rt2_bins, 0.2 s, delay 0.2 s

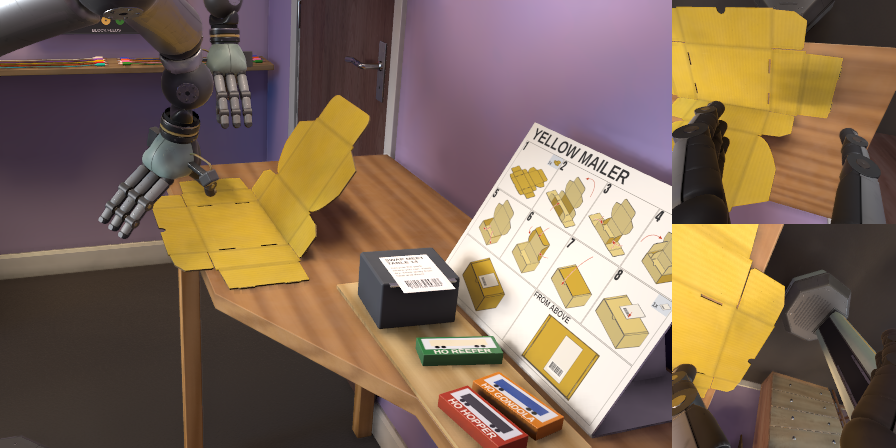R 390 -146 908, -15 22 -96, -82 -57 0, 126, tips 0 -102 125, 23 102 129, 0 102 129, -23 102 129. L 559 164 981, 0 -21 -98, -2 98 -21, 126, tips 0 76 145, 23 -74 147, 0 -74 147, -23 -74 147. Base. Camera 258 -1339 1386, 31 87 -38, 95 -32 5

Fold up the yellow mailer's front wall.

0 100 137 110 128 128 128 0 128 128 128 128 128 128 128 128 128 128 128 128 127 99 108 143 128 128 0 128 128 128 128 128 128 128 128 128 128 128 128 128 128 128
